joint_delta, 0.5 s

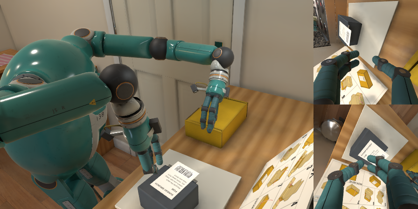R joints 89 110 -65 119 112 -78 -60, 384 -374 1068, 17 14 -97, -5 99 14, 6, tips 0 -12 146, 12 11 147, -12 11 146. L joints 94 19 -58 50 117 -75 -66, 528 -147 1008, -25 -69 -68, 23 64 -73, 28, tips 0 23 145, 12 -22 146, -12 -22 146. Torso joints 468. Base. Camera 469 -833 1503, -12 85 -51, 99 8 -9

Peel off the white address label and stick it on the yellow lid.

R499500499499500501498499t500500500i500500500m500500500 L500498500497500499499501t500500500i500500500m500500500 B526545378
